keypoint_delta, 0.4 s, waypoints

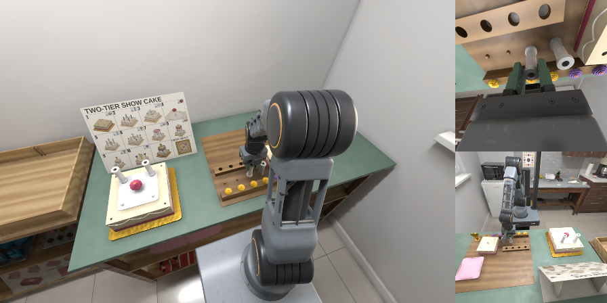R 98 587 445, 0 100 0, 95 0 30, 26. Base. Camera 683, 0 75 66, 100 0 0

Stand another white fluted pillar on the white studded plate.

R367433447507500498493500503
